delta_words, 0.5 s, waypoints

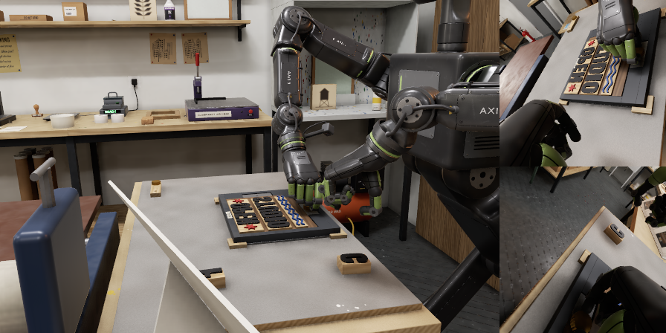R 130 355 937, 0 100 0, 26 0 -97, 10, tips 17 29 106, 18 63 108, 6 44 69, -10 40 61, -21 40 55. L 171 280 709, 0 100 0, 82 0 -57, 21, tips 16 -22 107, 17 -71 108, 6 -44 74, -10 -40 66, -21 -39 59. Base. Camera 386, 0 26 97, 100 2 0

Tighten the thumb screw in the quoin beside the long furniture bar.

R cw 58 close 10t501507496i501490495m500501495r500500497l500501497 L near 1 open 1t500500500m500500498r500500499l500500500 B500500500
